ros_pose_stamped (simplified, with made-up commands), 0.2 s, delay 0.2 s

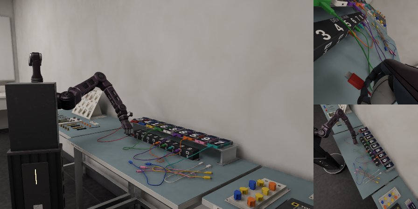R 96 -546 54, 0 -2 -100, -95 -31 0, 0, tips 15 32 90, 16 44 91, 6 37 53, -8 35 47, -18 34 43. Base. Camera -1610 -302 569, 96 -24 -17, -25 -97 1
pose: {position: {x: 0.0961, y: -0.5462, z: 0.0542}, orientation: {x: 0.810, y: -0.587, z: 0.007, w: 0.007}}
gripper: {position: 0.0000}
thumb: {thumb_x: 0.0150, thumb_y: 0.0317, thumb_z: 0.0899}
index: {index_x: 0.0159, index_y: 0.0443, index_z: 0.0909}
middle: {middle_x: 0.0056, middle_y: 0.0372, middle_z: 0.0528}
ring: {ring_x: -0.0082, ring_y: 0.0346, ring_z: 0.0474}
little: {little_x: -0.0182, little_y: 0.0341, little_z: 0.0433}
base: {forward: 0.0000, left: 0.0000, turn_left: 0.000}

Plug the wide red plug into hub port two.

pose: {position: {x: 0.1229, y: -0.5900, z: 0.0304}, orientation: {x: 0.829, y: -0.559, z: 0.010, w: 0.007}}
thumb: {thumb_x: 0.0167, thumb_y: 0.0454, thumb_z: 0.0814}
index: {index_x: 0.0189, index_y: 0.0316, index_z: 0.0827}
middle: {middle_x: 0.0056, middle_y: 0.0367, middle_z: 0.0534}
ring: {ring_x: -0.0083, ring_y: 0.0342, ring_z: 0.0480}
little: {little_x: -0.0180, little_y: 0.0341, little_z: 0.0433}
base: {forward: 0.0000, left: -0.0001, turn_left: 0.000}
